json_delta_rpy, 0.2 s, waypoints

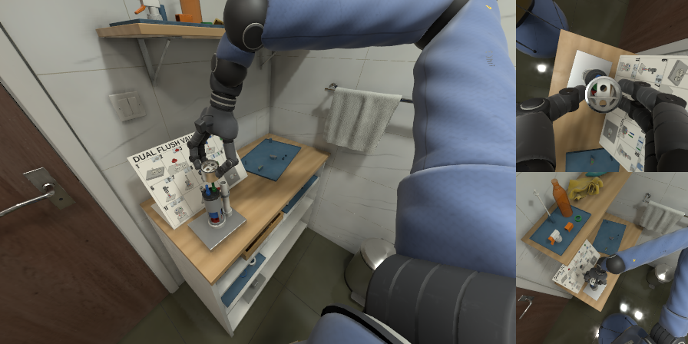R 571 -111 274, 6 30 -95, 81 54 22, 44, tips 0 -33 176, 15 33 178, -15 34 178. Base. Head -27 37. Camera 132 -45 569, 71 -36 -60, -46 -89 0

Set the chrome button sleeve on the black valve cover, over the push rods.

{"arm": {"position": {"x": 1.2, "y": 5.4, "z": -0.1}, "rotation": {"roll": 2.2, "pitch": 7.3, "yaw": -5.4}, "grip": 0.19, "thumb": {"thumb_x": 0.0, "thumb_y": 28.0, "thumb_z": -9.0}, "index": {"index_x": 0.0, "index_y": -24.0, "index_z": -7.0}, "middle": {"middle_x": 0.0, "middle_y": -23.1, "middle_z": -6.9}}, "base": {"forward": -0.1, "left": 0.0, "turn_left": 0.0}, "head": {"pan": 0.1, "tilt": 0.0}}
